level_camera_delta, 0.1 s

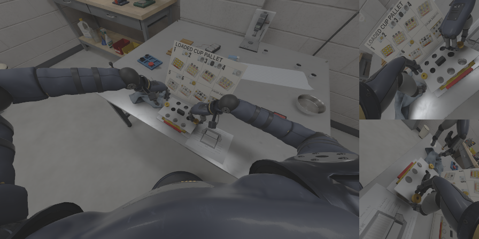R 89 556 328, 0 100 1, -87 0 50, 26, tips 15 25 124, 24 66 125, 6 65 125, -10 40 66, -22 39 59. L -91 477 399, 0 100 0, -71 0 -71, 37, tips 15 -21 124, 24 -73 126, 6 -73 125, -10 -40 66, -21 -39 60. Base. Camera 1356, 0 86 51, 100 0 0

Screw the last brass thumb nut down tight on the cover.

R500500499500491501484t500511497i499496498m500497498r500500499l501501499 L500500500500500500499t500500500i500500500m499500500r500500499l500500500 B500500500
